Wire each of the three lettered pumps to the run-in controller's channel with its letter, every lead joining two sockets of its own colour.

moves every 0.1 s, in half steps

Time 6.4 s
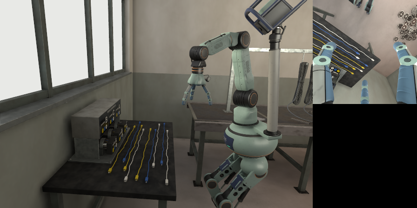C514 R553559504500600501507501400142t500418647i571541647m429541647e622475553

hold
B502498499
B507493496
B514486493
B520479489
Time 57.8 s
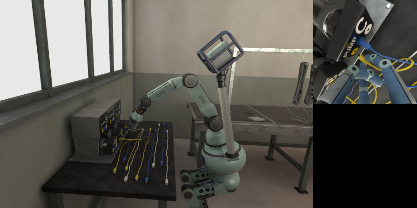C514 R455637595457590508590543499019t500529602i512501648m488501648e559541596

R490504501500502502500
R486502501500502502500
R486500499
R486500499
R486498501
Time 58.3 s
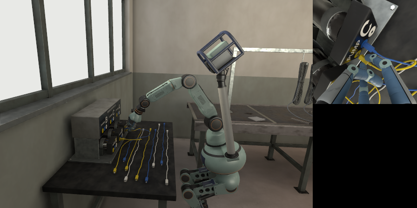C514 R451638595456589509590545499019t500529602i512502648m488502648e557543596

R486498501
R486498501
R488500501
hold
R498504500
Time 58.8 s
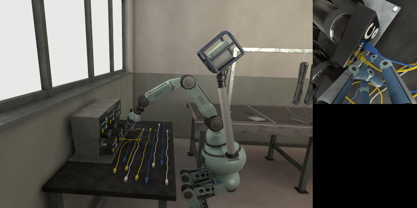C514 R450637595456589509590544498020t500529602i511504649m488504648e556544596

R502504500
R502504500
hold
hold
Ri501502499m499502499
Ri510506500m490506500
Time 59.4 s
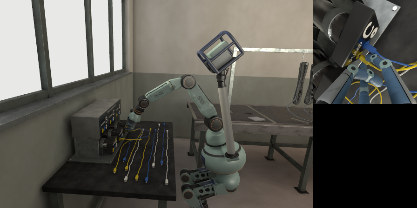C514 R450638595456589509589545499020t500529602i512503649m488503648e556544596

Ri511507499m489506499
Ri513507500m487507500
Ri507504501m498502500
Ri504501503m504499501
Ri497495503m507497501
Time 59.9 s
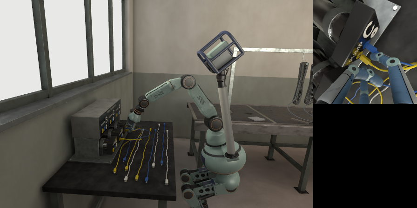C514 R450638595456589509589545499035t500529602i521511648m478509648e556544596

Ri491490501
Ri492489501m503498500
Ri490487497
Ri497497497m501500499
Ri505508499m500501499
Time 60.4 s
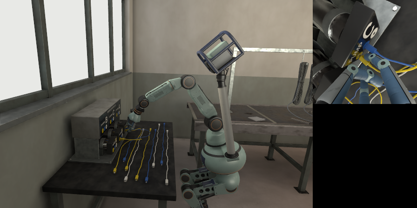C514 R450638595456589509589545499023t500529602i512499649m483507648e556544596

Ri506515500
Ri506514499
R502500500500500502500i503505498m500501499
R506500502500502506500i501499498m500501499
R512502501501502510500i500497499m500502499
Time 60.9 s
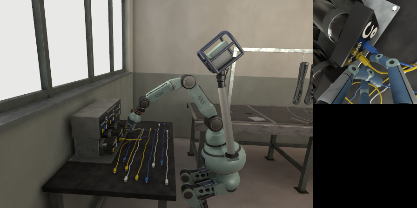C514 R451638595454588509589546498029t500529602i517512647m483508647e557543596

R516504501501502514500
R518506501501502514500m500501500
R514504499501502512500i499499500
R510504499
R504502500500500502500
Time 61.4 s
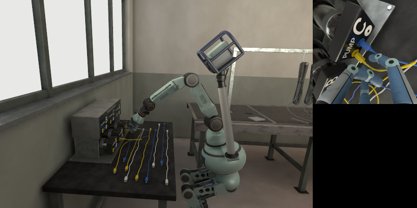C514 R454639595445583510583555497029t500529602i517510647m483509647e562540596

hold
hold
hold
Ri487493498m513493498
hold
hold
